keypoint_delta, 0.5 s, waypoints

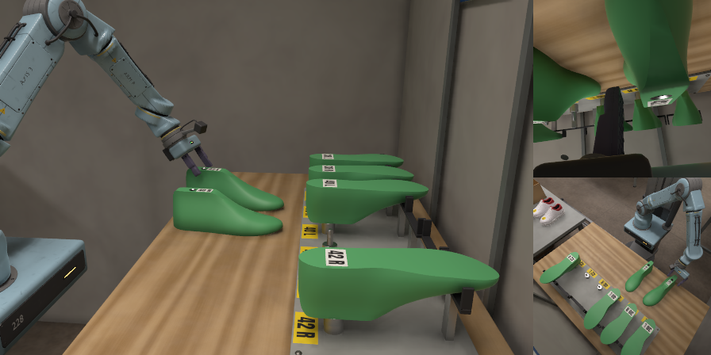R -184 340 1180, 56 82 -16, 25 1 97, 72. Base. Camera 433, 0 29 96, 100 0 0

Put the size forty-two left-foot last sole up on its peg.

R450565508572417484571417484 B500500500
